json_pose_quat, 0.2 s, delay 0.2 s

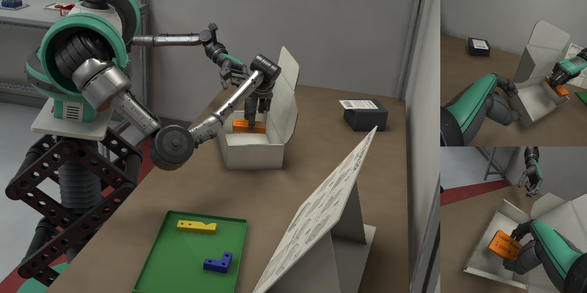R 475 -31 119, -3 -2 -100, 5 100 -2, 44, tips 16 15 124, 24 74 125, 6 74 125, -10 43 56, -22 42 51. L 441 215 140, -11 -81 -57, -99 11 4, 35, tips 15 -22 124, 24 -72 126, 6 -72 126, -10 -40 67, -21 -39 60. Base. Camera 294 -1463 748, 6 90 -44, 100 -5 4
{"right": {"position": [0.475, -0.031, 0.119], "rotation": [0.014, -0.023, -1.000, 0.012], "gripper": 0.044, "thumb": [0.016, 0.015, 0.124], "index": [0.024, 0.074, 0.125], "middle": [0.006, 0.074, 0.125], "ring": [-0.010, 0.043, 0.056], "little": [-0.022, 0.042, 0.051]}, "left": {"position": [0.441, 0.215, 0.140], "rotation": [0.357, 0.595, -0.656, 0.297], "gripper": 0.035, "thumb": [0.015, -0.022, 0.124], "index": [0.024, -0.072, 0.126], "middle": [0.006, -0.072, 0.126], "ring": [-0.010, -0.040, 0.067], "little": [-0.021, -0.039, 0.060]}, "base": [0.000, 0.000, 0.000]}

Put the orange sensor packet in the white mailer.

{"right": {"position": [0.476, 0.075, 0.101], "rotation": [0.010, 0.027, -1.000, 0.005], "gripper": 0.029, "thumb": [0.017, 0.036, 0.120], "index": [0.023, 0.064, 0.123], "middle": [0.006, 0.063, 0.122], "little": [-0.021, 0.042, 0.051]}, "left": {"middle": [0.007, -0.072, 0.125], "ring": [-0.010, -0.040, 0.066], "little": [-0.021, -0.039, 0.059]}}
